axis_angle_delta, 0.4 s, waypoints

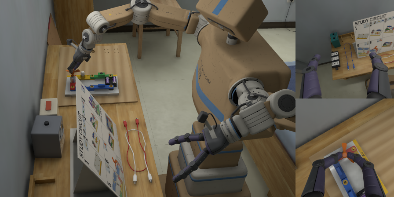R 619 -354 108, 41 -28 -87, -56 -83 0, 8, tips 0 -13 144, 0 12 146. L 324 444 327, 81 -4 -58, -14 -98 -12, 126, tips 0 75 146, 0 -74 147. Base. Camera 532 1070 1016, -15 -78 -60, -99 15 5

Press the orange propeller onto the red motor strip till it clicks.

right position: 0.1 0.2 -0.3; rotation: 0.14 -0.28 0.95 0.7; gripper: 0.0; thumb: 0.0 2.6 -1.4; index: 0.0 -3.8 -2.6
left position: 0.0 0.0 0.0
base: 0.0 0.0 0.0
